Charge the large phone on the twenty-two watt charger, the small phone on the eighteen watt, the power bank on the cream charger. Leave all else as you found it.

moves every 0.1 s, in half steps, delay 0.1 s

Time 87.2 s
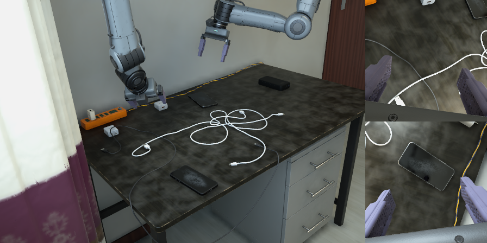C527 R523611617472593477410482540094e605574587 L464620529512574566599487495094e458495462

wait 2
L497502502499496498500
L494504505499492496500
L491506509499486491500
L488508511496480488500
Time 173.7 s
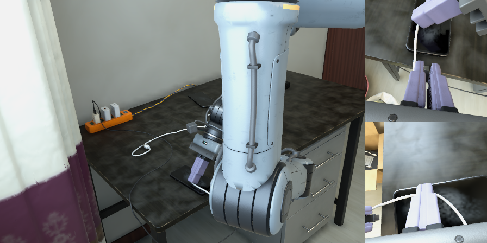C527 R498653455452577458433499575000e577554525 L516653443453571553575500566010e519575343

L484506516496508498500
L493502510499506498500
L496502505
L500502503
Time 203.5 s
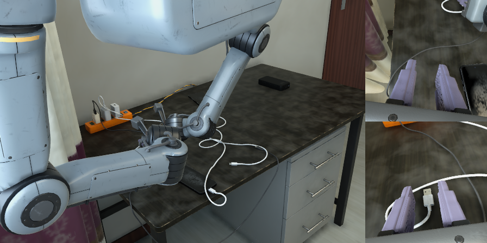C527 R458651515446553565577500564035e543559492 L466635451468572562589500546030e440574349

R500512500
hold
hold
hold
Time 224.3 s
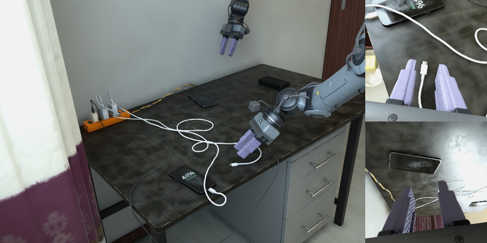C527 R540611630466585460576500435035e636539665 L533646480430571492489500599030e598556421

L483532497
L494524499
L500518500
L500512500
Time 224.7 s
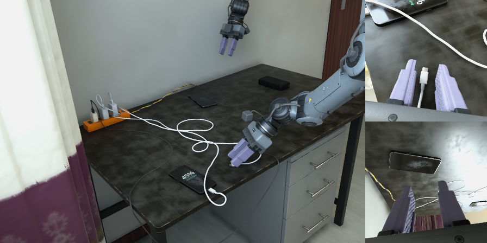C527 R540611630466585460576500435035e636539665 L529653479430571493489500599030e597558425

hold
hold
L500502500498502501470
hold
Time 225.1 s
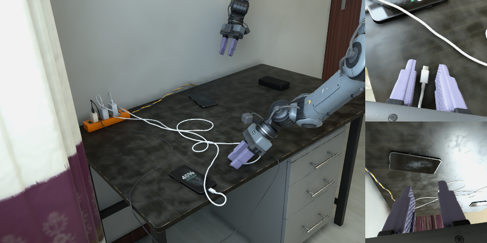C527 R540611630466585460576500436035e636539665 L529654479430571493489500599030e597558426

L500502500500500500500
hold
hold
hold
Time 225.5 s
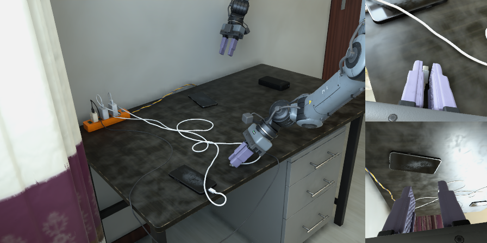C527 R540611630466585460576500435035e636539665 L529654479429570493490500599010e597558426

hold
hold
R500500500500500500465 L503478500
R499502498501498502500 L507450503
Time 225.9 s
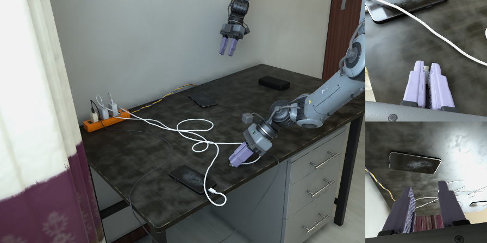C527 R540611630466585460576500435035e636539665 L529654479429570493490500599010e597558426

R494510495511484505500 L505420506500502500500
R486520491521468509500 L500404517500508500500
R473528487532454517500 L494426556500520500500
R469536485538442522500 L491462597500534500500
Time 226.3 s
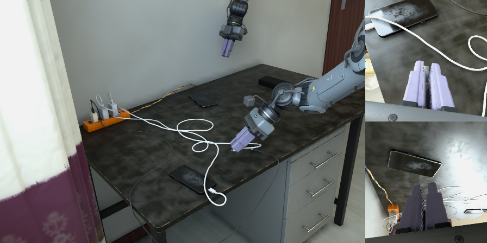C527 R538614628468587464586511450000e631541664 L530636483430571496495500600010e595552418

R469538485542438521500 L490490620500542500500
R468536483542438521500 L491506625500546500500
R467538482542438524500 L494512622500546500500
R467538482544438523500 L496512624502546499500e460514544
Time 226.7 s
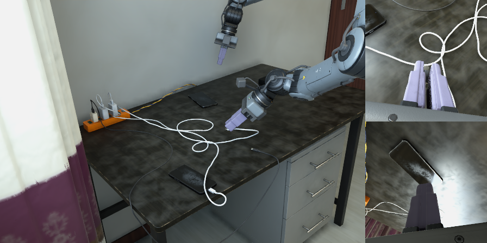C527 R531622624467591476594534501000e623544661 L528635509432571518526501597010e589556426

R467536482542438521500 L496512624502546499500
R463534482541436522500 L495512620502544499500
R466536483544436523500 L499514622502544499500
R467536482544438523500 L499512622500546500500
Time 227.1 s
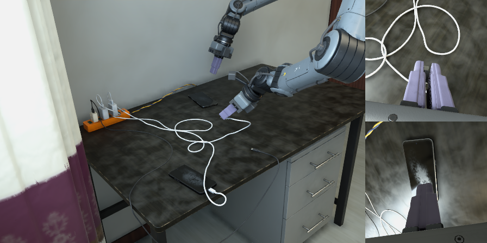C527 R523631620460591488573540556000e618547658 L527637536441571540557500582010e580559438

R466536480541438522500 L496512621500546500500
R463534480541436522500 L495512620500544497500
R464534481544436523500 L499512619500544497500
R468532479541440522500 L499514614500542500500
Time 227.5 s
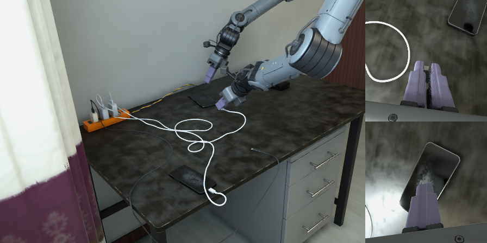C527 R516638616450586494537527589000e613548656 L527640559456571556579500562010e572560451

R472528481534450520500 L495524592500532500500
R478520486526460516500 L493536569499520498500
R489512491517474510500 L489544547
R495508496508488504500 L489544533500502500500
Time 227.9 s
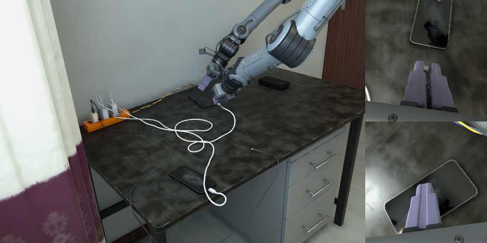C527 R509644612439579494494503600000e607549652 L525647582472571565592500540010e566560476

R498504497503496500500 L492530520
L494516509
hold
hold
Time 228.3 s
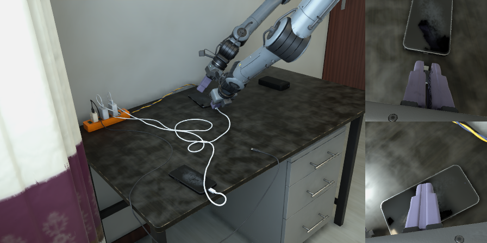C527 R509645612439579494491500600000e607549652 L523653586472571565592500539010e567560483

hold
hold
R500524500
R500544500500498500500
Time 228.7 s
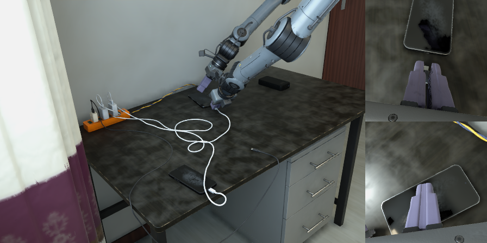C527 R509645612439579494491500600000e607550651 L523653586472571565592500540010e567560483

R505542496
R509528499
R511520502
R514522499
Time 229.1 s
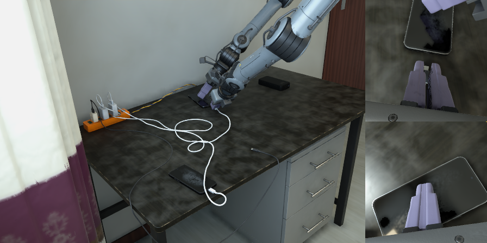C527 R509652611439579494490500600000e606553648 L523653586472571565592500540010e567560483

R517526500 L502502499
R520530498
R520532498502500496500
hold
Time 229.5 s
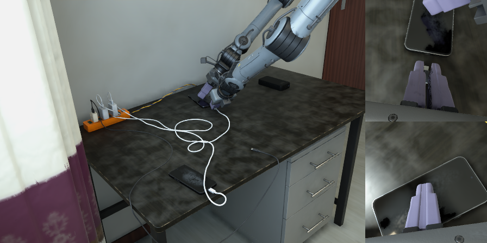C527 R510652611437577494490500600000e607553648 L523653586472571565592500539010e567560483

hold
L500504510500504500500
L497508520500510500500
L498506521499510498500
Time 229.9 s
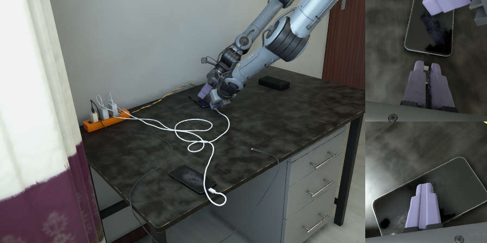C527 R510652611436577494491500600000e607553648 L522653588473571566593500537010e567559487

L498504511499506498500
L502504506
L502502503
L502502499
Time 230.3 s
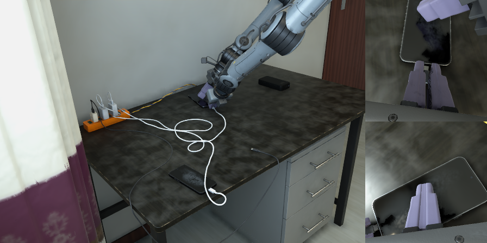C527 R510652611436577494491500600000e607553648 L521654591477571566594500533010e566558492

L499502496
L499502496
L496502495
L498502497498496501500
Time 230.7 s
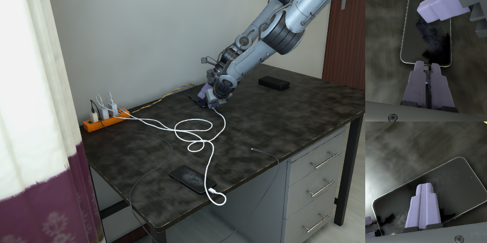C527 R510652611436577494491500600000e607553648 L521654591477571567594500533010e566558492

L500502497498492501500
L502502499500490500500
L501502502500490500500
L502502503
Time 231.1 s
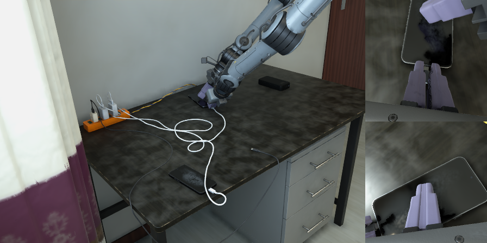C527 R510652611436577494491500600000e607553648 L520654591474571565593500538010e567558492

L504502505
L504502505501498502500
hold
hold
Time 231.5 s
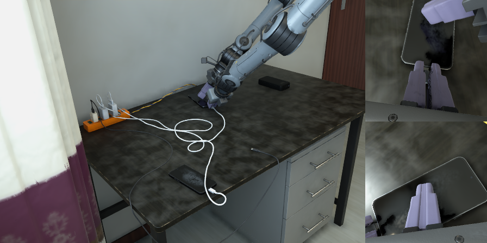C527 R510652611436577494491500600000e607553648 L520654591472571564592500540010e568559492

R523534494 L500500510
R526536491 L497496517503500500500
R526538489 L496494522506500501500
R528540485 L496492525507500503500
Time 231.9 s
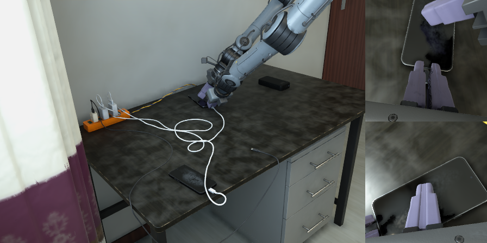C527 R510652612436576495491499600000e607553648 L520654592472571564592500540010e568558495

R532542479 L497492527
R534544475 L495490531508500504500
R536546472
R501502504500500500510 L506502498499500498500
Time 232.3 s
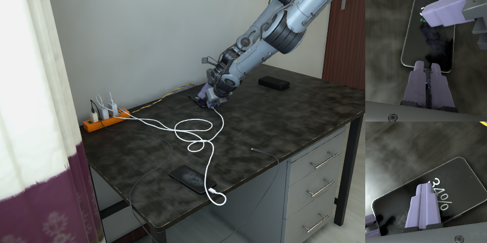C527 R510652612435576496492498600000e608554648 L519654593472571565592500540010e568558496

R502500499500500500505
R498502501
hold
hold
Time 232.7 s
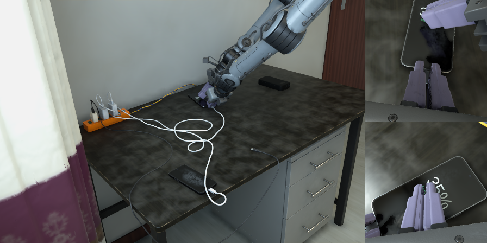C527 R510652612434575497492498600009e608554648 L520654593472571564592500540010e568558495

R500502500499500498500
R503508500499500496500 L503502498
R506512498499498496500 L505500494
R509518499499498496500
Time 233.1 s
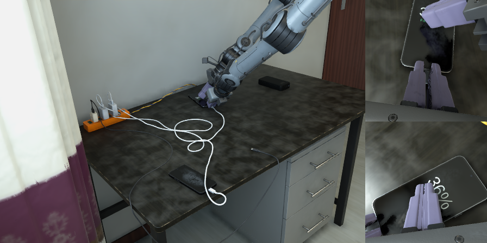C527 R510652612435576496492499600000e607553648 L520654593472571564592500540010e568558495

R510524497498498494500
R513528498500498493500
R515532497500498493500
hold
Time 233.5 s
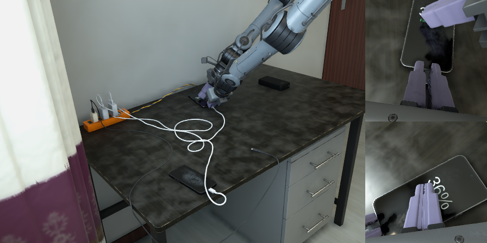C527 R510652611437577494491500600000e607553648 L520654593472572564592500540010e568558494

hold
R510524497 L503502498500500500520
R506514498500500497500
R504508499 L502500499
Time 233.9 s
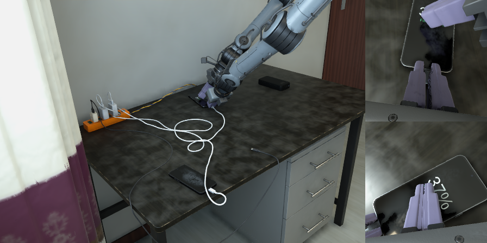C527 R510652611438578493491501600000e607553648 L520654593472572564592500540010e568558494

R502498499499500498500
R500486500
R498476501500500500500
R498482501
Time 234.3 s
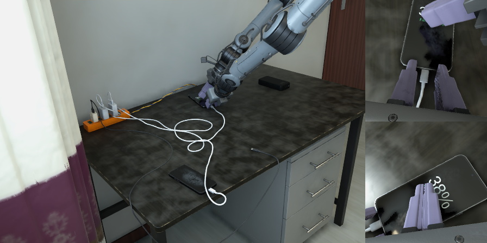C527 R510650611438578493491501600000e607551650 L521654592472572564592500540030e568558494

L500502500
hold
R500500500
R501496502500500500530 L502496499
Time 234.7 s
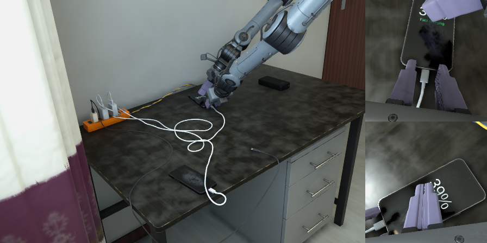C527 R510649611438578493491501600000e607551650 L520654592472572564592500540030e568558495

R511484502 L504476492
R523468501 L506454481
R536448502 L510426473
R545432504 L514408468
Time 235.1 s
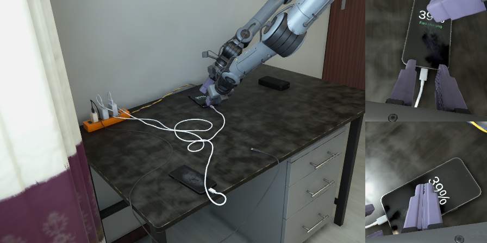C527 R514643612438578493491501600013e612547656 L522647590472572564592500540030e564558481

R549426507501500502500 L512416472
R549428507 L509438479
R541442505 L506464488
R528458505 L502482496
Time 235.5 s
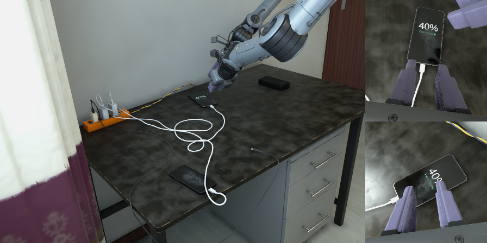C527 R524627613437578494491501600030e620537666 L524630584472572564592500540030e560555468

R516474501
R507488500
hold
R500500500
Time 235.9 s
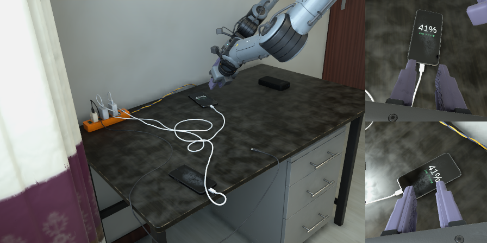C527 R528623613437578494491501600030e621534668 L524629584472572564592500540030e560555468

R500500500
L500500500
hold
B501506500
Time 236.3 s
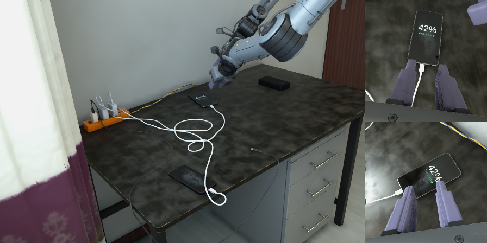C527 R528622613437578494491501600030e621534668 L524629584472572564592500540030e560555468

B502515500
B504526501
B505536501
B506544501
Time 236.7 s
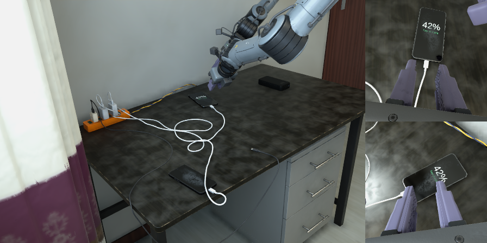C527 R525622606437578493491501600030e618534658 L522629576472572564592500540030e557555458

B508551501
B509557501
B509562500
B509565501
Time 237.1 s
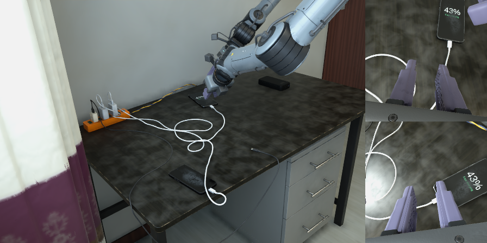C527 R518622582437578493490501600030e611534634 L515629553472572564592500540030e550555433

B509565501
B509564501
B509561501
B509557501
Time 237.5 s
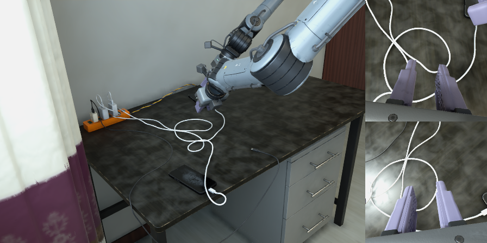C527 R511623557437578493490501600030e605534612 L508629527472572564591500541030e545555412

B508551501
B506544500
B505535500
B504526501
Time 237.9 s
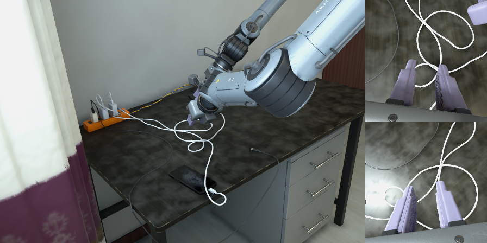C527 R504623532437578493490501599030e597534586 L501629502472572564591500541030e537555386

B502516501
hold
hold
hold
